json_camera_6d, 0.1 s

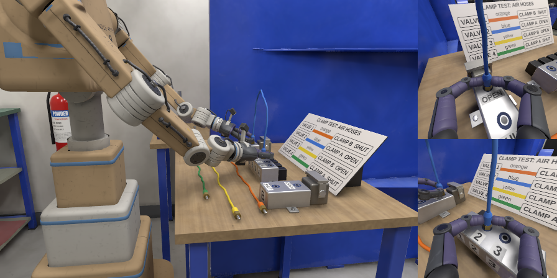R 187 46 894, 73 6 68, 66 17 -73, 9, tips 0 -12 129, 0 13 130. L 183 5 1068, 91 39 -16, -27 24 -93, 8, tips 0 12 128, 0 -12 129. Base. Camera 1063, -1 -97 -24
{"right": {"position": [0.187, 0.046, 0.894], "rotation": [0.156, -0.984, -0.082, 0.664, 0.166, -0.729], "gripper": 0.009, "thumb": [0.000, -0.012, 0.129], "index": [0.000, 0.013, 0.130]}, "left": {"position": [0.183, 0.005, 1.068], "rotation": [0.326, -0.889, -0.322, -0.268, 0.240, -0.933], "gripper": 0.008, "thumb": [0.000, 0.012, 0.128], "index": [0.000, -0.012, 0.129]}, "base": [0.000, 0.000, 0.000]}

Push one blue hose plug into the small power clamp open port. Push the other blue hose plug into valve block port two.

{"right": {"position": [0.183, 0.046, 0.891], "rotation": [0.156, -0.984, -0.082, 0.664, 0.166, -0.729], "gripper": 0.010, "thumb": [0.000, -0.014, 0.129], "index": [0.000, 0.014, 0.130]}, "left": {"position": [0.179, 0.003, 1.068], "rotation": [0.328, -0.888, -0.322, -0.268, 0.239, -0.933], "gripper": 0.010, "thumb": [0.000, 0.014, 0.129], "index": [0.000, -0.014, 0.129]}, "base": [0.000, 0.000, 0.000]}
